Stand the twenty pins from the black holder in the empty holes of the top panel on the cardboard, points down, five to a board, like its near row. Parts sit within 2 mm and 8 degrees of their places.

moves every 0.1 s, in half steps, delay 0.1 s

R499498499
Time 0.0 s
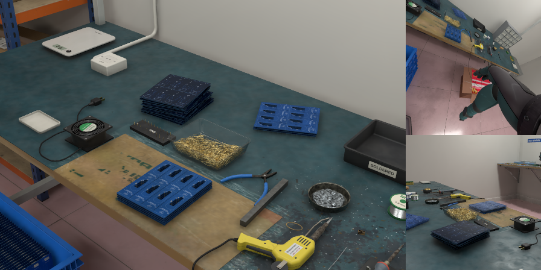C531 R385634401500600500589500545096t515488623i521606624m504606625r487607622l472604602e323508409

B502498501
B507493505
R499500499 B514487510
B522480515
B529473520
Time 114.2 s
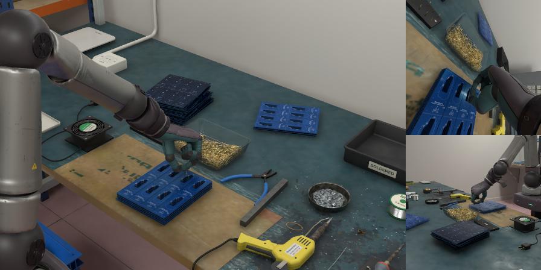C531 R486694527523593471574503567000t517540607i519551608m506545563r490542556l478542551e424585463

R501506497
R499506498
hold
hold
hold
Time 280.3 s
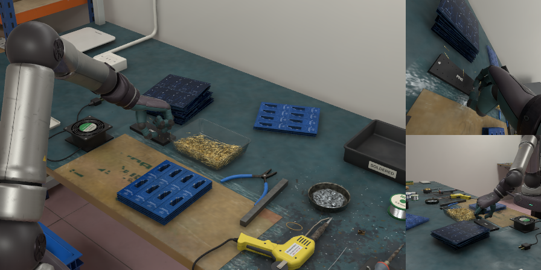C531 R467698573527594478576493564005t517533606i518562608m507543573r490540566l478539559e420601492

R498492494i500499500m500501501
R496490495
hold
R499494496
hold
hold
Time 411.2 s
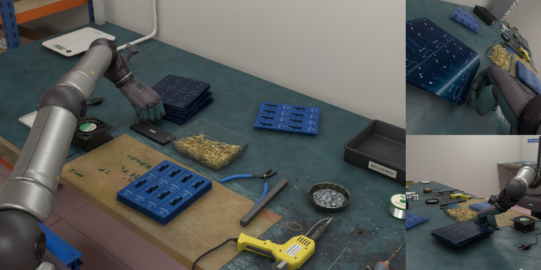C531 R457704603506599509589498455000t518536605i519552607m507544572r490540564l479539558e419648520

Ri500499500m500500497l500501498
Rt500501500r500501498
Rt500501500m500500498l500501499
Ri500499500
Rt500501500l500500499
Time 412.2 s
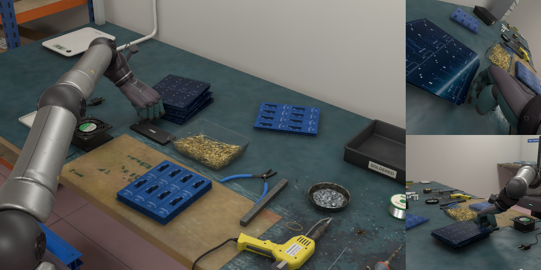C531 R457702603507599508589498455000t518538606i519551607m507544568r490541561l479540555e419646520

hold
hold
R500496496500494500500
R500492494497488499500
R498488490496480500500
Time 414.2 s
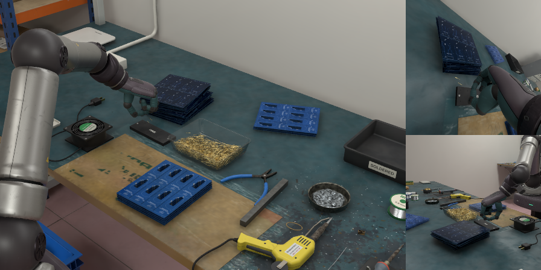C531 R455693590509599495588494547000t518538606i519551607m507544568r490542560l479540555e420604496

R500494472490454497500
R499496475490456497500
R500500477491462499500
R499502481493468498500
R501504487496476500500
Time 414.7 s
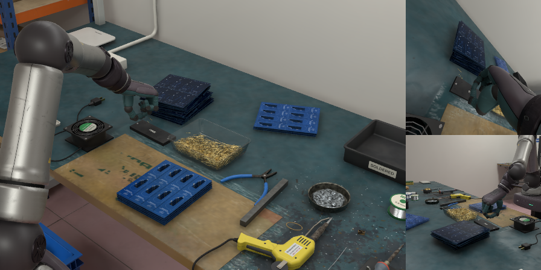C531 R455693585514599491569497573000t518538606i519551607m507544568r490542560l479540555e425599488

R500504494497484499500
R500502496498492501500
R499500498
hold
hold
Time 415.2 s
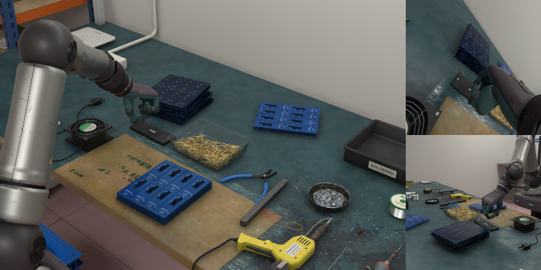C531 R455694584515598491561498579000t518538606i519551607m507544568r490542560l479540555e427599487

hold
Rt500502500i500499500
Rt510506501i499505503m499498504r500499501
Rt531519499i497540514m498507534r500497518l501499503
Rt542534490i500572504m496548557r497519551l499503529
Rt535544477i505576489m497596538r491571554l489534549
Rt512547469i508547481m500596502r492603518l482579529
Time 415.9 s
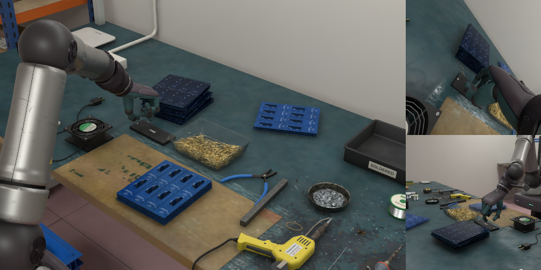C531 R455694584515598491561498579010t555562603i517606620m504567620r489545599l478537573e427599488

Rt495534475i508519487m501558481r496578490l483574504
Rt487519486i505509492r500533483
Rt492503501i503502499m500499500r500509492l498512491
Rt496493510i502491508m500451518r501478513l500498502
Rt492485516i502477518m501404497r505423511l505463514
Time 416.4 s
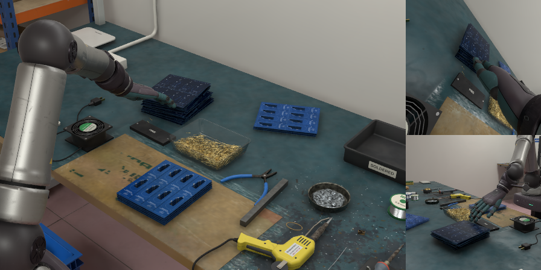C531 R455694584515598491561498579024t556602576i527639601m504643612r483639603l461618590e427599488

Rt483480515i502479515m501407457r507400473l514426496
Rt482484510i501481511m501446442r506430444l515429462
Rt486491505i500489505r502476446l505460454
Rt494496501l505491470
Rm500500493l504501492
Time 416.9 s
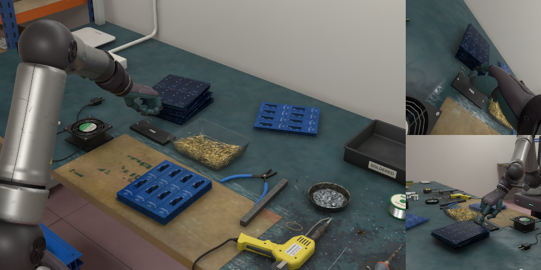C531 R454694584515598491561498579000t533580595i529610621m505540569r490538561l477536559e427599488

R501500497t499498500l501501495
R503512503
R507524508l501500498
R508530510t500499500l501500500
R507526506
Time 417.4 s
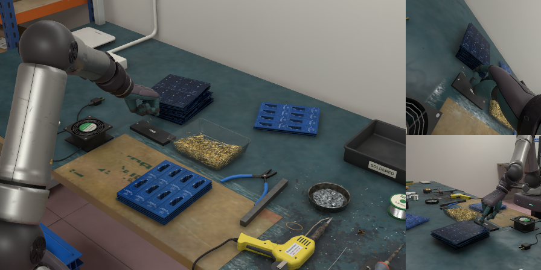C531 R455696585515598491561499579000t533579595i528610621m505540564r490538559l478537555e427601490

R503516503
R503510503
hold
hold
hold
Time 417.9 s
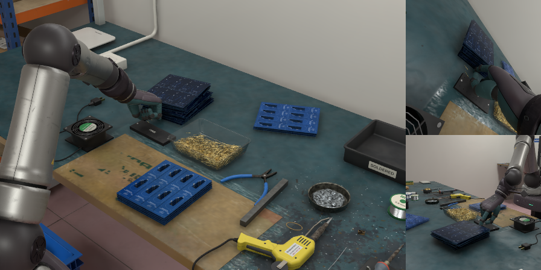C531 R456700586515598491561498579000t533578594i528610621m505540564r490538559l478537555e427602492

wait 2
R500498500
R503498503
R505498507
R507498508
R505498509
R505498509
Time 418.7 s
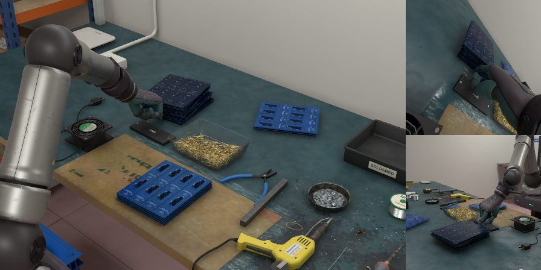C531 R457699587515598491561498579000t533578594i528607622m505540564r490538559l478537555e428603493

R507500508i501504499
R508500510
R508502510i502506498
R509502512i503511496
R501500497500500500500
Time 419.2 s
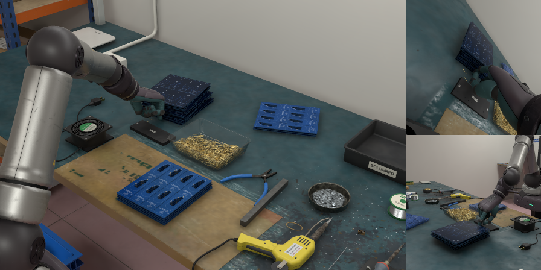C531 R458699589515599491561498579000t533578594i527599624m505540564r490538559l478537555e428604494

R500502494i503514495
Ri502511496
Ri501510496
R499496498
hold
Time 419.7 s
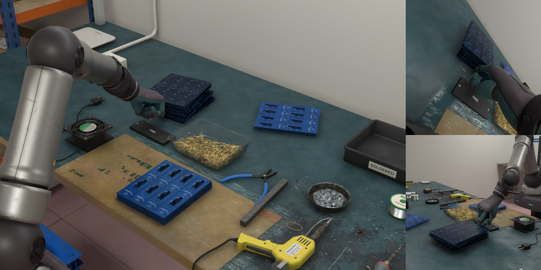C531 R458700589515599491561498579000t533578594i529611621m505540564r490538559l478537555e428604493

hold
R502498499
R503498503500500500500
R507498506
R508498510i501505498
R509498512
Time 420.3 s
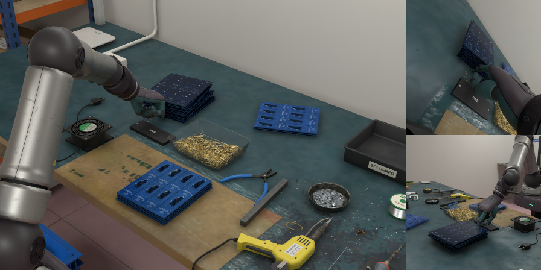C531 R458700590514599491561498579000t533578594i529611621m505540564r490538559l478537555e429605494

R508498510
R508498510
R507498508i501504498
R510498509
hold
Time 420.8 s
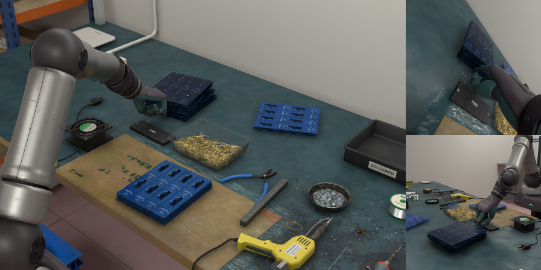C531 R459700592515598491561498579000t533578594i529610621m505540564r490538559l478537555e430606495

R505498502
hold
hold
R498492494
R496484489
R494466485
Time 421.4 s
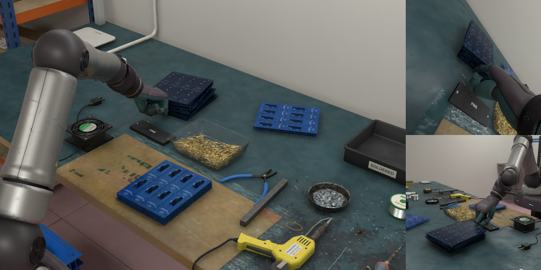C531 R460699592515598491561499579000t533578594i529612620m505540564r490538559l478537555e430606495

R492452486
R496460491i499497501
Ri499495502
hold
R499498498
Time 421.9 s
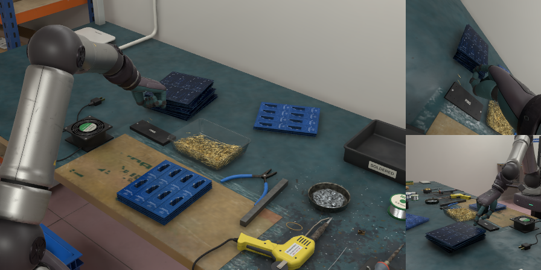C531 R459693591515598491561498579000t533578594i529610621m505540564r490538559l478537555e429603492

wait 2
Rt500498502i499500500
Rt499485515i496499501m500501502
Rt494456530i492497502m501501505r500500502
Rt489430529i489496503m501503508r500501505l501500501
Rt486429514i491494502m501502507l500501504
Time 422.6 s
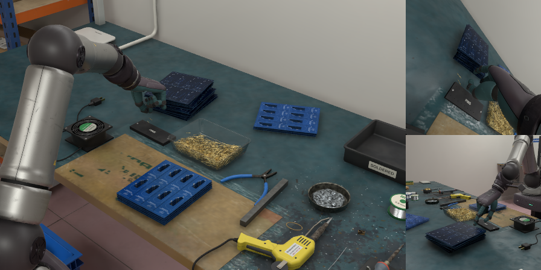C531 R459693591515598491561498579021t528538624i521608623m506541569r490538561l478537555e429603492

Rt487451500i494498501m500502505l500501504
Rt492476495m500501503
Rt496490497r500501501l501501501
Rr500501501l501501501
Rr500501501
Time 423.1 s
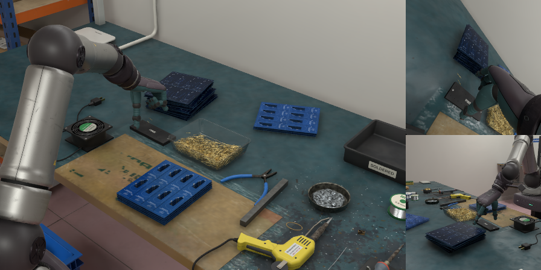C531 R459693591515598491561498579071t515489623i515606624m506543574r490540565l479539559e429603492

Rt500512501i500488502r500501501
Rt500511501
Rt500512500i500486499r500500501
Rt500509496i500489491
Rt500511490i500487485
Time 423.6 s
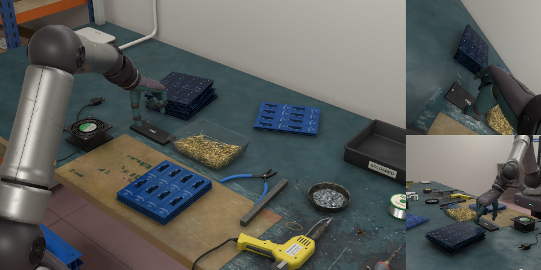C531 R459693591515598491561498579047t515503624i515588623m506543574r490540566l479539560e429603492

Rt501512484i501489485
Rt501510486i502490491
Rt501511491i502490496
Rt501510497i501490499
Rt501512499i501488500
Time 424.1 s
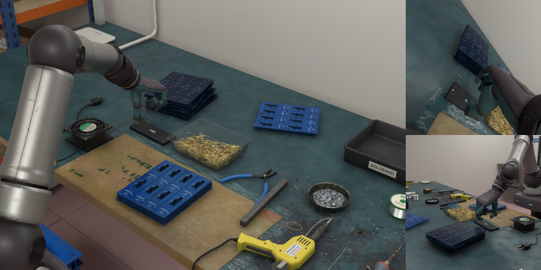C531 R459693591515598491561498579020t517521607i517570607m506543574r490540566l479539560e429603492

Ri501490500
Ri501495500
Rt500505500i500497500
Rt500504500i500499500
Rt500499499i501495498m500500499r500500499l500500499
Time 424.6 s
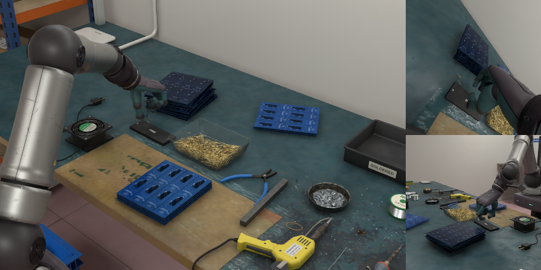C531 R459693591515598491561498579005t517532607i518560608m506543574r490540566l479539560e429603492

Rt500499500i500499500m500501500r500501500l501500500
Rt501501499i501497499r500501500l500500499
Rt501509497i501494497m500500498r500500498l500500498
Rt500501500i500499500m500499500r500499500l500500501
Rt500505498i500497498m500500498r500500499l500500499
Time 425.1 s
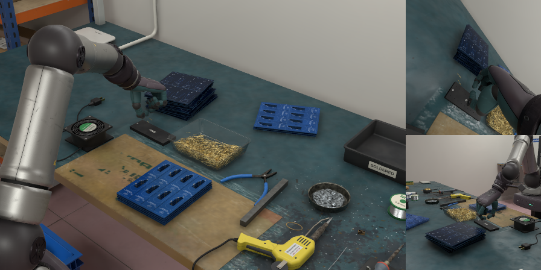C531 R459693591515598491561498579000t518536604i519555605m506543573r490540565l478539558e429603492

Rt500498502i499505502m500500502r500500501l500500501
Rr500500501
Ri499504502
R500498500503502501500
R500498504503508503500
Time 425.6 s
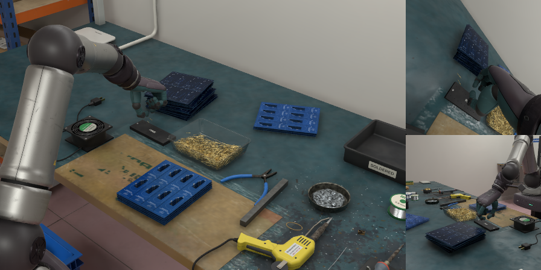C531 R459693591514599491562498579002t518535606i518559608m506543575r490540566l478539559e429603492

R500498511506514504500
R500500517509520507500
R500502522512526508500
R499502526514530509500
R498504529517532511500
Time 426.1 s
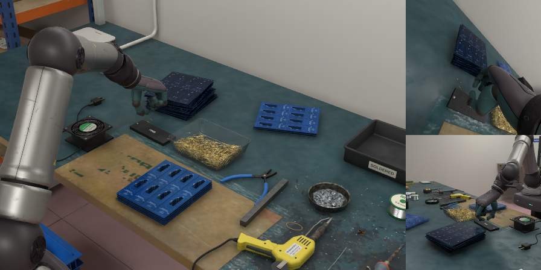C531 R458693596507600497575497566002t518535606i518559608m506543575r490540566l478539559e428605495

R498510529517532511500
R499514526517534511500
R498518522515534511500
R499522515515532511500
R499522509514528509500
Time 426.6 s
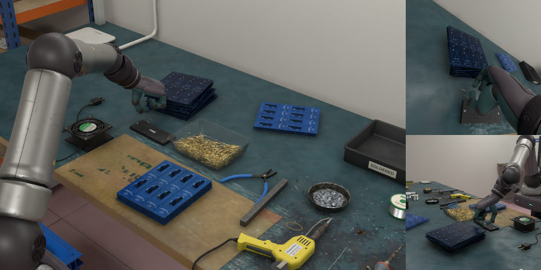C531 R458697601500600507588497547002t518535606i518559608m506543575r490540566l478539559e425611501

R500520504512524508500
R501514502508518505500
R499510498506512504500
hold
R500502496503504501500
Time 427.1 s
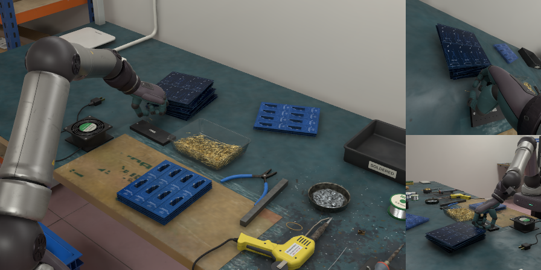C531 R457700602497599514594498535002t518535606i518559608m506543575r490540566l478539559e423613503

hold
hold
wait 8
R502500499500504500500
R502504499500510500500
R503510501500514500500
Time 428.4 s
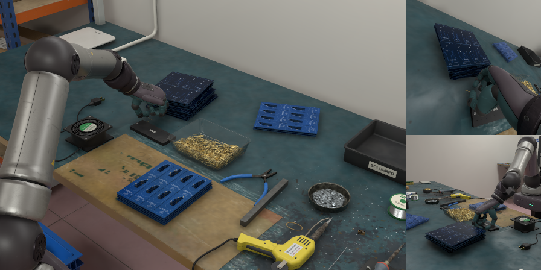C531 R458701602497599514595498532002t518535606i518559608m506543575r490540566l478539559e423613503

R503512501500514500500
R502510499
R501506497
hold
hold
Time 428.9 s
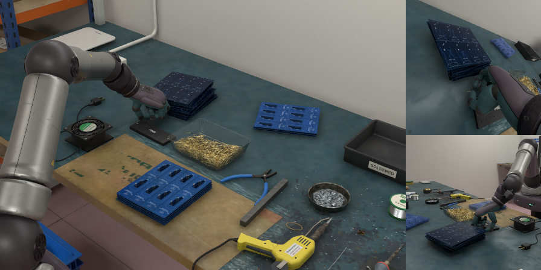C531 R458703603498599514596498526002t518535606i518559608m506543575r490540566l478539559e422615505

R499500498
hold
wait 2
R501500497
R501502497
hold
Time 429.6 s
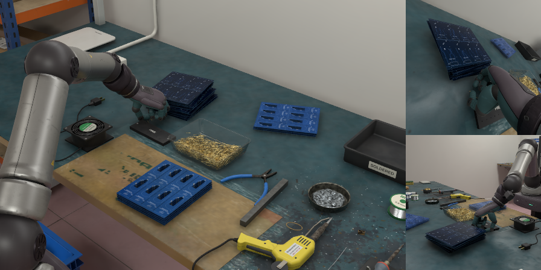C531 R458704603498599514596498527002t518535606i518559608m506543575r490540566l478539559e422616505

hold
hold
hold
Rt499500500
hold
hold
hold
R499500498
hold
hold
Rt500500501
hold
hold
R501500497
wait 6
Rt500504500i500495500
hold
Ri501495500
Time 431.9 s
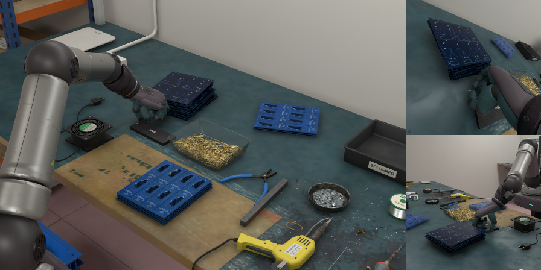C531 R458704603498599514596498527000t517537606i519556608m506543575r490540566l478539559e422616505

Ri501495500
hold
Rt500498500i500499500
Rt501505497i501495497m500500498r500500499l501500499
Rt501511494i502490493m500500497r500500497l501500497
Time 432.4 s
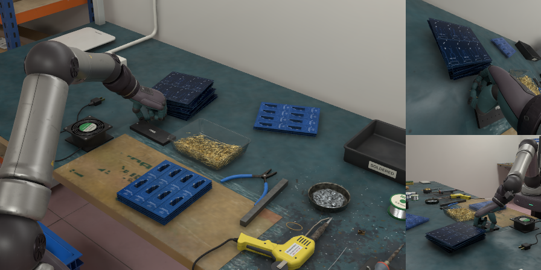C531 R458704603498599514596498526000t518538605i520550607m506543574r490540565l479539559e422616506

Rt502515492i503487491m500500497
Rt501514492i502488492m500500497r500500497l501500497
Rt502515492m500500497r500500497l501501497
Rt501513493i502489493m500500497r500500497
Rt501510495i502492495m500500497r500500497l500500498
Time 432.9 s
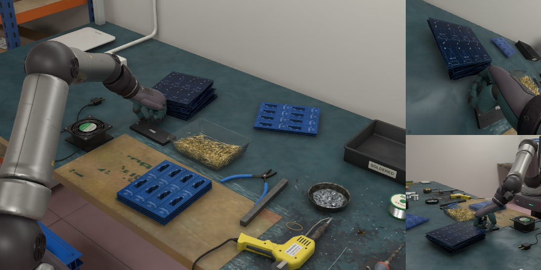C531 R458704603498599514596498526000t518539606i520549607m507543569r490540561l479540554e422616506

Rt500507497i501494497m500500497r500501498l500501498
Rt500504499i501497499m500501498l500501500
Rt500502499i500499499r500502500
Ri500499499m500500501l500500501
Rt500504498i500498498m500500502r500500502l500499501
